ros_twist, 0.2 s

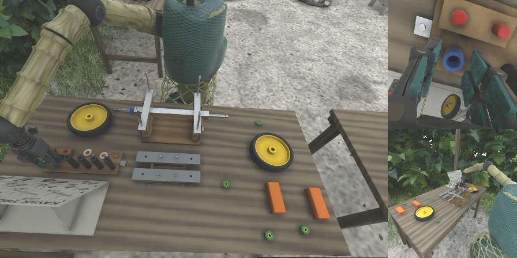R 981 -216 47, -1 0 -100, -35 94 0, 38. Base. Camera 1081 390 768, -56 -15 -82, -36 93 8

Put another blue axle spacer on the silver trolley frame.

twist: {linear: {x: -0.003, y: 0.000, z: -0.047}, angular: {x: 0.01, y: -0.02, z: 0.00}}
gripper: {position: 0.038}
cmd_vel: {linear: {x: 0.000, y: 0.000}, angular: {z: 0.00}}
